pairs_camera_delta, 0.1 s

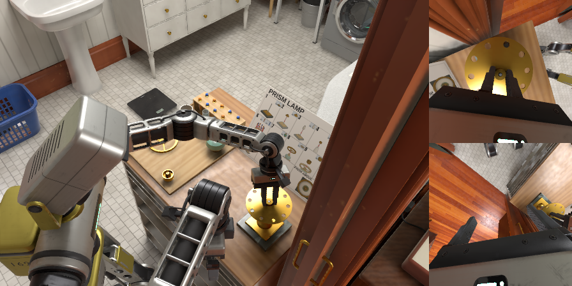R -6 238 792, 0 66 75, -5 -75 66, 110. L 177 186 1139, 5 86 51, -99 10 -8, 23. Base. Camera 1151, 0 -66 -75

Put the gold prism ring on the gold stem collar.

R: position x=+0 y=+0 z=+0 | L: position x=-1 y=+0 z=+1 rotation rx=+0.0 ry=-5.8 rz=-5.8 grip=-14 | base forward=+0 left=+0 turn_left=+0.0
